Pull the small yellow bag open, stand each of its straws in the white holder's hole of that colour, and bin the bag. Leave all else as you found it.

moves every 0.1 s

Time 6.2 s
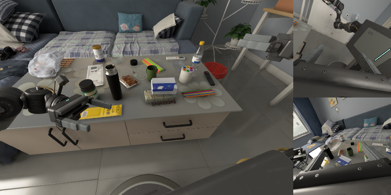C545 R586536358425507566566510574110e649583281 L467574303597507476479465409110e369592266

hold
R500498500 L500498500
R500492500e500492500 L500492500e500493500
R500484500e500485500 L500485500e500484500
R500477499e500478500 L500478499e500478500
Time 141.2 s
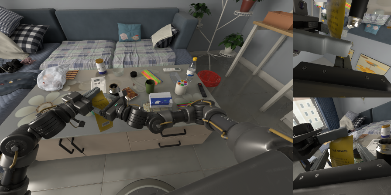C545 R444599343411501545545510589085e567606332 L447587349548505587413500549002e391627249

hold
hold
hold
hold
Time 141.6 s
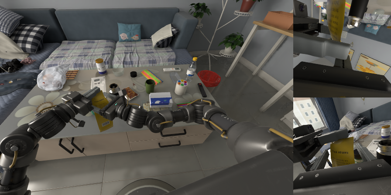C545 R444598343411500545545510589085e567606332 L447587349548505587413500548002e391627249

R500500499500500500475
hold
hold
hold
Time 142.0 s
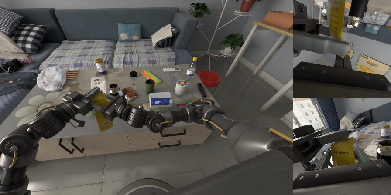C545 R444597343411500545545510589067e567606332 L447587349548505587413500548002e391627249

hold
hold
hold
hold
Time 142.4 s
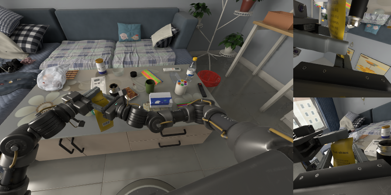C545 R444597343411500545545510589061e567606332 L447587349548505587413500548002e391627249

hold
hold
hold
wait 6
R500500500500500500494
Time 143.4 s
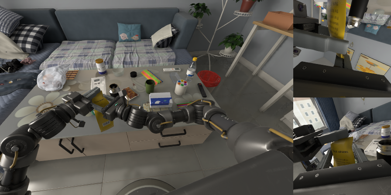C545 R444598343411500545545510589060e567606332 L447587349548505587413500548002e391627249

hold
hold
hold
hold
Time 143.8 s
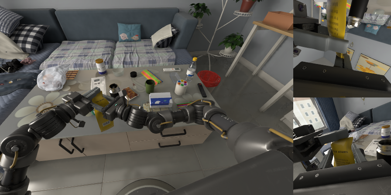C545 R444598343411500545545510589055e567606332 L447587349548505587413500548002e391627249

hold
hold
hold
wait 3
R500500500 L500500500500500500514
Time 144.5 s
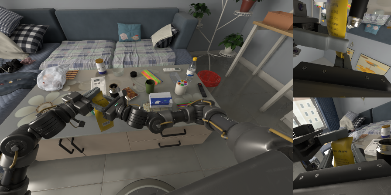C545 R444598343411500545545510589054e567606332 L447587349548505587413500549002e391627249

hold
hold
hold
hold
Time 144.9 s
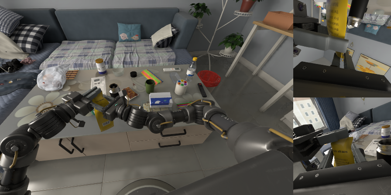C545 R444598343411500545545510589054e567606332 L447587349548505587413500548013e391627249

hold
hold
hold
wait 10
L499498500
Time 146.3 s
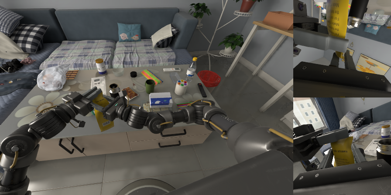C545 R444599343411500545545510589054e567606332 L447587349548505587413500549016e391627249

L499496499
L497493499
L496491498
L493490498
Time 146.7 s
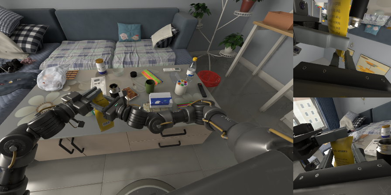C545 R444598343411500545545510589054e567606332 L447587349549506587413501549016e390626249

L490490498
L487491498
L483493498
L481495498
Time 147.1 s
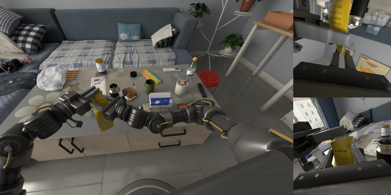C545 R444598343411500545545511589054e567606332 L447585348550506586413501550016e388625249

L478496498
L476497498
R499500500 L477499499
L488502499
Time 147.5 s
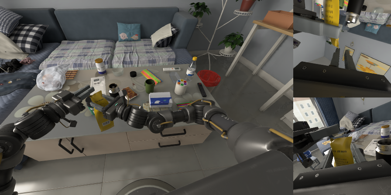C545 R444598343411500545545511589054e567606331 L441583347549505587413500549016e384623247

R497501498 L495504498
hold
hold
R500501499 L502503499
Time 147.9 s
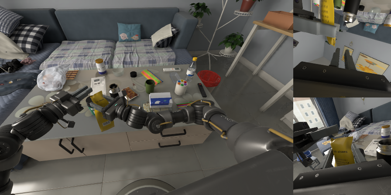C545 R443599343411500545545511589054e566606331 L439584347548505588412499548016e383623246

L503503500
L502502500
hold
R501499500 L501499500
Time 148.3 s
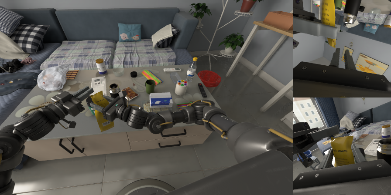C545 R444599343411500545545510589054e567607332 L440585347548505587413500548016e384624246

R501498500
R501497501
R500496500
R500496500
